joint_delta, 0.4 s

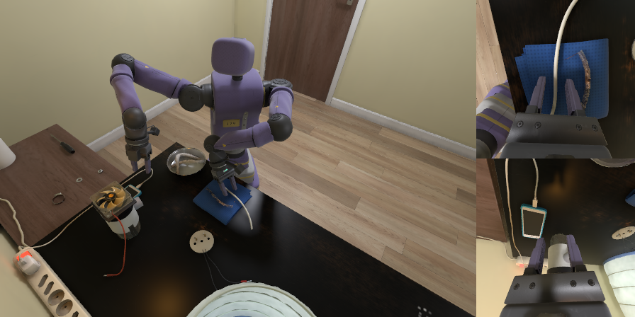R joints 44 123 -41 131 99 -60 40, 271 -350 123, 24 -8 -97, 32 95 0, 35. L joints 108 -10 -111 102 75 -91 -36, 330 -62 36, 43 25 -86, 51 -86 0, 32. Torso joints 223. Camera 870 -138 758, -68 13 -72, 15 99 3

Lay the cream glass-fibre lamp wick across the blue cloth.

L556521546528553477486500
